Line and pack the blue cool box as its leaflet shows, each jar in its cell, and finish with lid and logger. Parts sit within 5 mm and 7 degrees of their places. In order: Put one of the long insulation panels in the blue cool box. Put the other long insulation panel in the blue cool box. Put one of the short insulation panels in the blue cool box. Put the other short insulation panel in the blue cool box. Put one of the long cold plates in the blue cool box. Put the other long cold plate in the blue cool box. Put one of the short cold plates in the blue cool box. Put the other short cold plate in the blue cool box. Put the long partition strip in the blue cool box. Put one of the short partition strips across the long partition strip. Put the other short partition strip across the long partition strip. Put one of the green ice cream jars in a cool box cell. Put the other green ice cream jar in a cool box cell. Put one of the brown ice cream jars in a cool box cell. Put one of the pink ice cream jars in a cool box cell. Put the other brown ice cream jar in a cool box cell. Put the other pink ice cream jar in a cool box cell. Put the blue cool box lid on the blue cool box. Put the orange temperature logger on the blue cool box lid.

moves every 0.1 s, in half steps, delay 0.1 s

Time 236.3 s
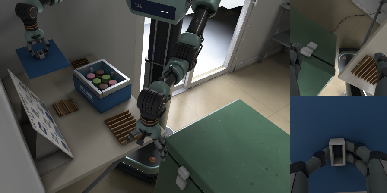C541 R375675521503600507418506443019t500480645i512516646m488516646e400614593 L512681383500600500410500543126t500575645i512426647m488426647e547625455

R605524466494500502500
R601524467494500502500
R602524464494500502500
R598524465496502501500
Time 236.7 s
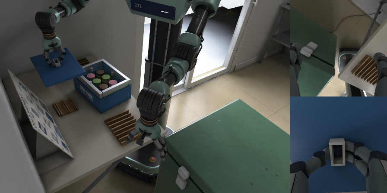C541 R396682514501600503418502443019t500480645i512516646m488516647e412632590 L512680383500600500410500543126t500575645i512426647m488426647e547625455

R579518471496502501500
R557512481
R529504492
hold
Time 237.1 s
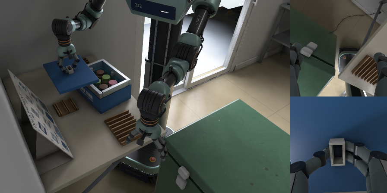C541 R413686507500600500417500444019t500480645i512516646m488516647e430649583 L512681383500600500410500543126t500575645i512426647m488426647e546625455

hold
hold
hold
hold
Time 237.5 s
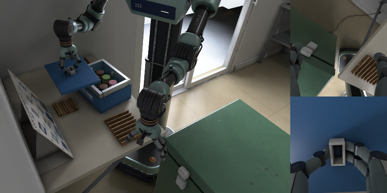C541 R414687507500600500417500444019t500480645i512516646m488516647e432650582 L512680383500600500410500543126t500575645i512426647m488426647e547625455

R503498503
hold
R503498503
hold
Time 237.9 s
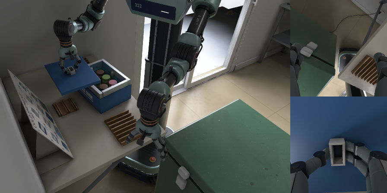C541 R414687507500600500417500444019t500480645i512516646m488516647e432650582 L512681383500600500410500543126t500575645i512426647m488426647e547625455

hold
hold
B497501499
B490502495
B478505489
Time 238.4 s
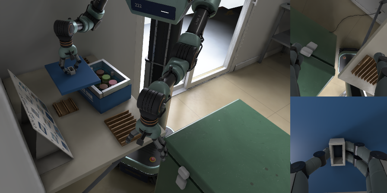C541 R414687507500600500417501444019t500480645i512516646m488516647e432650582 L512681383500600500410500543126t500575645i512426647m488426647e547625456

R506494507499500502500 B466508483
R507492512 B456511478
B449513474
B443515471
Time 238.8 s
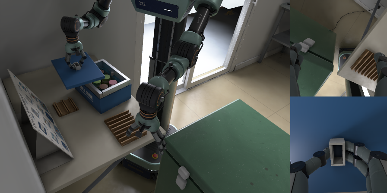C541 R420688523500600500415500448019t500480645i512516646m488516647e442650598 L512681394500600500412500547126t500575645i512426647m488426647e551626466

B438516468
B436517466
B436517467
B438516468
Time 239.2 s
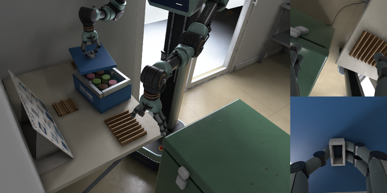C541 R435687554500600500410500456019t500480645i512516646m488516647e464650626 L515681417500600500416500555126t500575645i512426647m488426647e559625484

B443515470
B450513474
B457511478
B467508483
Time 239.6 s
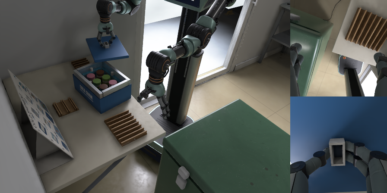C541 R453687582499600500407499464019t500480645i512516646m488516647e487650650 L520680439500600500422500562126t500575645i512426647m488426647e569624501

Rt500528486i500478490m500476489 B478505488
B490502494
hold
hold
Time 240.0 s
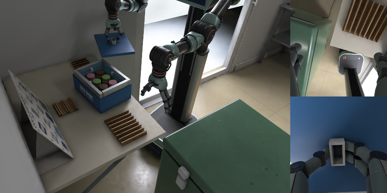C541 R461687593499600500405499468019t500480645i512516646m488516646e497650660 L523680448500600500424500565126t500575645i512426647m488426647e574624507

hold
hold
hold
hold
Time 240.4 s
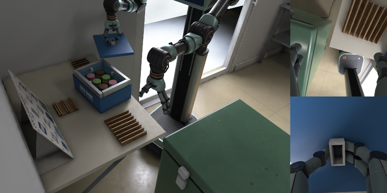C541 R459688592500600500405500468019t500480645i512516646m488516646e497650660 L521681446500600500424500565126t500575645i512426647m488426647e574624507

hold
hold
hold
R494496477499496502500
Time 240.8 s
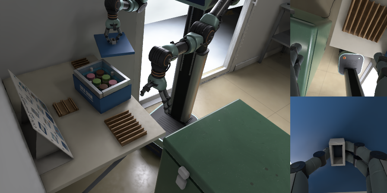C541 R460687593499600500405499468019t500480645i512516646m488516646e497650660 L522680447500600500424500565126t500575645i512426647m488426647e574624508

R487494452497492505500
R481492422497490505500
R480492402495486505500
R479490392495484505500
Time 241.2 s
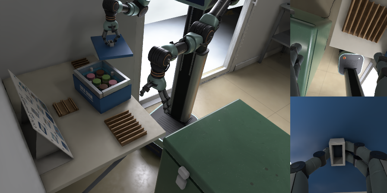C541 R457687583497600498407497463019t500480645i512516646m488516646e500654647 L522680447500600500424500565126t500575645i512426647m488426647e574625508

R481490391497482505500
R483490391499482502500
R488490392499482502500
R491490391500482500500
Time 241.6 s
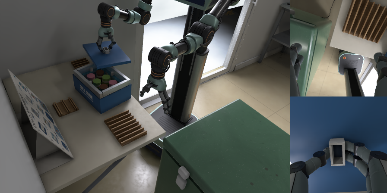C541 R452686559496600496413494452019t500480645i512516646m488516646e503655619 L522681447500600500424500565126t500575645i512426647m488426647e574625508

R494492392501482498500
R496494393505482497500
R498500401507482496500
R500510423505484497500
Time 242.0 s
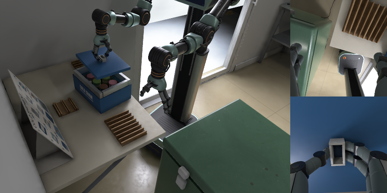C541 R450685535498600498420497440019t500480645i512516646m488516646e501645597 L522681447500600500424500565126t500575645i512426647m488426647e574625508

R500518452501488498500
R499514482
R501504498498498501500
hold
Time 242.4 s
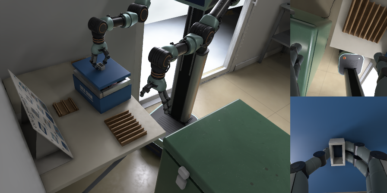C541 R450689523500600501426501433019t500480645i512516646m488516646e498636587 L522681446500600500424500565126t500575645i512426647m488426647e574625508

R501496504498500501500
R501496502
R501504504
R504514507499500502500
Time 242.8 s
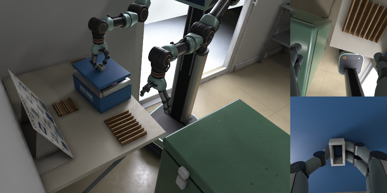C541 R450689523500600500426500433019t500480645i512516646m488516646e498637587 L522681447500600500424500565126t500575645i512426647m488426647e574625508

R502516508
R503512505
R501508504
R503510503
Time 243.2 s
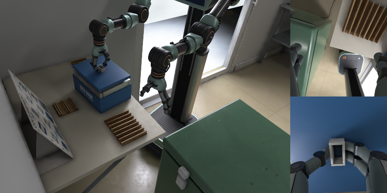C541 R450693523499600499426499433019t500480645i512516646m488516646e499638588 L522681447500600500424500565126t500575645i512426647m488426647e574625508

R501508502
R502508501
R501504502
hold
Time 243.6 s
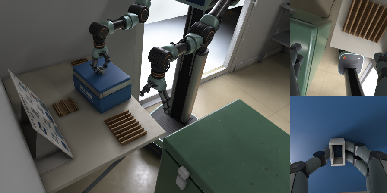C541 R450696523499600500426499433019t500480645i512516646m488516646e499638588 L522681447500600500424500565126t500575645i512426647m488426647e574625508

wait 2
Rt500524490i500481492m500479491
R503500503t500510497i500492497m500491497
Rt500499500i500501500m500501500
Rt500498500i500502500m500502500
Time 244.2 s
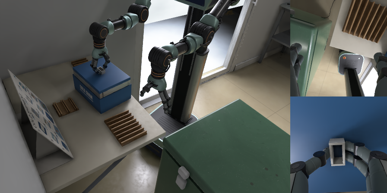C541 R450696523499600500426499433020t500480645i512517646m488516647e499638588 L522681447500600500424500565126t500575645i512426647m488426647e574625508

Rt500497500i500503500m500503500
R501496502t500496500i500503500m500503500
R501476504t500493500i500507500m500508500
R501456512
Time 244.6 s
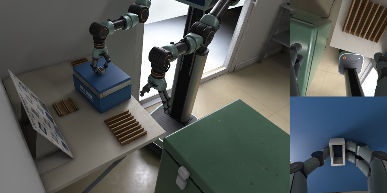C541 R450695523499600500426499433027t500476645i512520647m488520647e499638588 L522681447500600500424500565126t500575645i512426647m488426647e574625508

R498456546t500498500m500505500
R493468583t500501500
R493482603499500498500
R491490606t500503500i500497500m500496500
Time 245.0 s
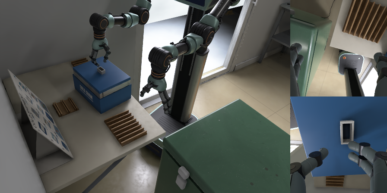C541 R449688535499600499426498433035t500473645i512525647m488526647e500643594 L522681447500600500424500565126t500575645i512426647m488426647e574625508

R489496604t500503499i500497499m500496499
R489498606t500512496i500490497m500489497
R492500602t500502499i500498499m500497499
R493504603t500510497i500492498m500492498
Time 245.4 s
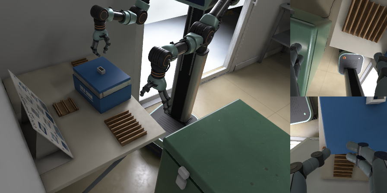C541 R447687557499600499426499433023t500480643i512520645m488519645e498651613 L522681447500600500424500565126t500575645i512426647m488426647e574625508

R492520602t500495502i500503501m500503501
R492538593501500498500t500497502m500504501
R493560574i500504502
R495580557m500503501
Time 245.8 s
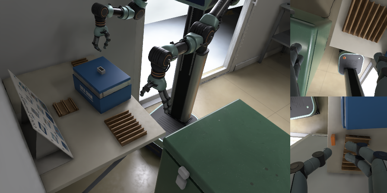C541 R444693578500600499426500433025t500478645i512520646m488520646e494653636 L522680447500600500424500565126t500575645i512426647m488426647e574625508

R499590535i500501501
R502590522
R503570510
R503548503
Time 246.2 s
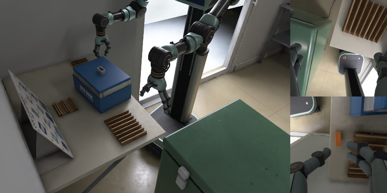C541 R444712585501600500426500433028t500477645i512522647m488522646e497653644 L522681447500600500424500565126t500575645i512426647m488426647e574625508

R502524501
hold
hold
hold
R502514499
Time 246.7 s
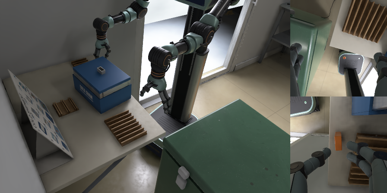C541 R444717585500600500426500433028t500477645i512522647m488522646e498654643 L522681447500600500424500565126t500575645i512426647m488426647e574625508

R504532499501502502500
R504538499
R502534501
R502530499
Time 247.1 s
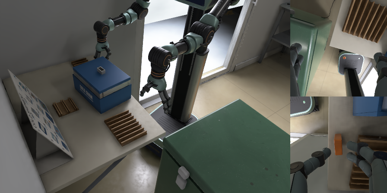C541 R444723585500600500425500433028t500477645i512522647m488522646e499655642 L522681447500600500424500565126t500575645i512426647m488426647e574625508

R501526502t500503500i500495500m500496500
R501516502t500504500m500495500
R502508501t500504500i500495500
R502502499t500504500i500495500m500495500
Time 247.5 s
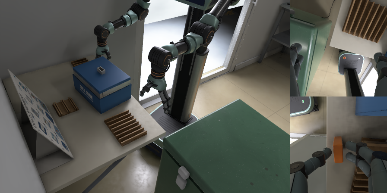C541 R444729585500600500425500433023t500479645i512519647m488520647e500655640 L522681447500600500424500565126t500575645i512426647m488426647e574625508

Rt500504500i500495500m500495500
Rt500504500i500495500m500495500
Rt500504500i500494500m500495500
Rt500501500i500499500m500499500
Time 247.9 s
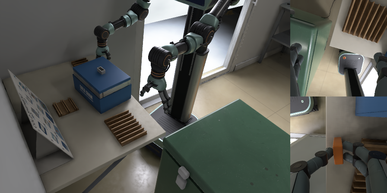C541 R444729584500600500425500433014t500483645i512514647m488515647e500655639 L522681447500600500424500565126t500575645i512426647m488426647e574625508

Rt500507497i500494497m500495498
Rt500514494i500489495m500490496
Rt500519491i500485493m500486494
R502494501m500486494
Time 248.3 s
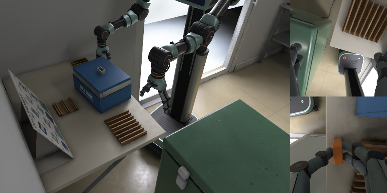C541 R444729584500600500425500433012t500484645i512513647m488513647e500655639 L522681447500600500424500565126t500575645i512426647m488426647e574625508

R502474501t500518492i500485494m500485494
R501450502
R496424499499500502500
R490404494497500505500m500486494
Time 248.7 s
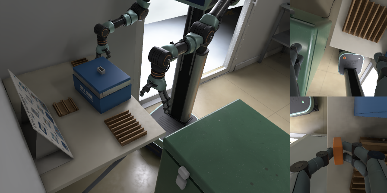C541 R444724584500600500425500433010t500485645i512512646m488513646e500655641 L522681447500600500424500565126t500575645i512426647m488426647e574625508

R490398492497500505500
R489396490497500505500
R492396479497500503500
R495402466497500503500
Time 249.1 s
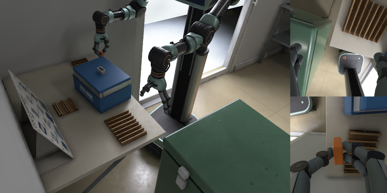C541 R441703583496600498426495433010t500485645i512512646m488513646e495653645 L522681447500600500424500565126t500575645i512426647m488426647e574625508

R501412448
R506428430498500501500
R512446412
R516462405
